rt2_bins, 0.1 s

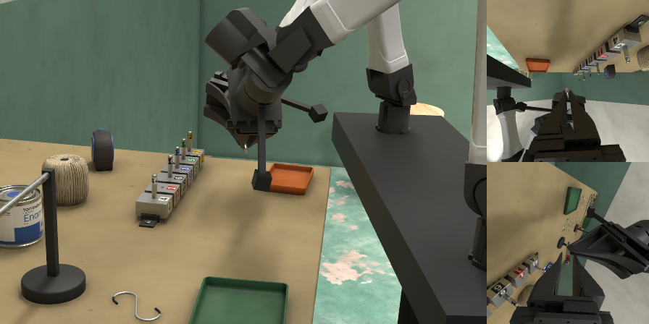R 375 31 134, 36 87 -34, -7 39 92, 20. L 375 60 132, 14 -83 -53, 99 17 0, 6. Camera 419 1121 461, -4 -95 -32, -100 2 4

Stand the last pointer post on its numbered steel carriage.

0 128 128 128 128 128 128 255 128 128 128 128 128 128 255
